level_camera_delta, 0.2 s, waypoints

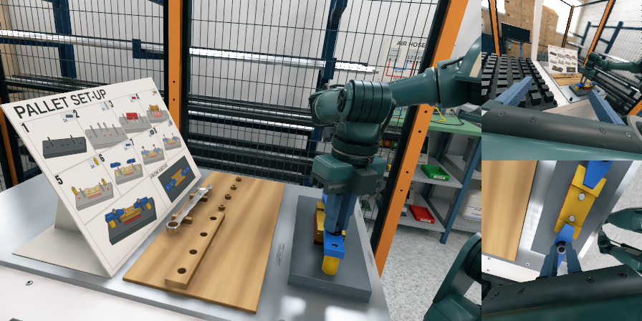R 188 278 450, 0 100 1, 92 0 38, 16. L 370 89 -32, -72 7 70, 70 -3 72, 110. Base. Camera 376, 3 37 93, 100 -8 0

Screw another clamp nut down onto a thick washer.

R500500499499508501515 L500500500 B500500500
